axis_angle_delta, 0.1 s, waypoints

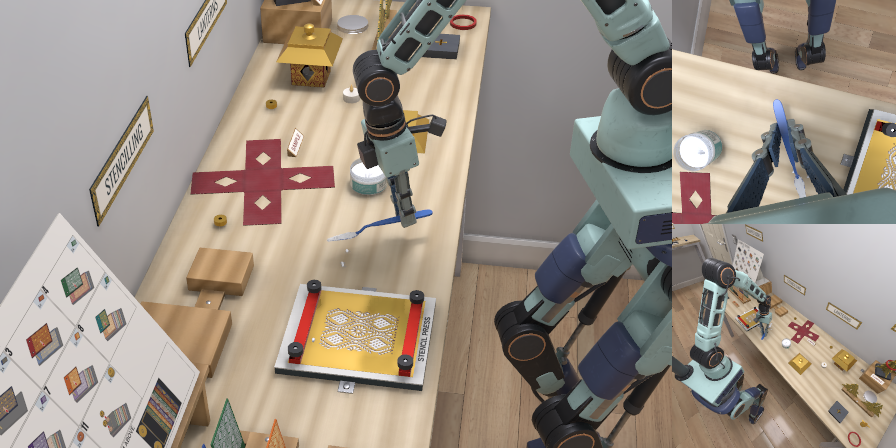R 418 -31 66, -18 -3 -98, -16 99 0, 14. Base. Camera 739 1319 1157, -11 -77 -63, -99 17 -3

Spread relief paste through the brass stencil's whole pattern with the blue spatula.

position: -1.4 -4.3 -1.2; rotation: -0.01 -0.02 -1.00 20.0; gripper: 0.6
base: 0.0 0.0 0.0
